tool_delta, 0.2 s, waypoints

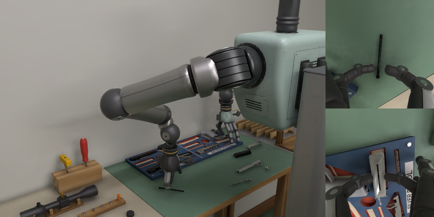R 336 703 1622, 2 100 -6, 50 -6 -86, 19, tips 0 -21 129, 23 78 145, 0 16 131, -23 79 144. L 26 718 1153, 0 100 0, -24 0 -97, 17, tips 0 18 129, 23 -103 129, 0 -16 131, -23 -103 129. Base. Camera 739, 0 32 95, 100 0 0

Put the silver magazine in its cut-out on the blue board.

R499501502501500500485t500506497i500500500m500491496r500500500 L500500500500500500499t500500500i500500500m500499500r500500500 B500500500
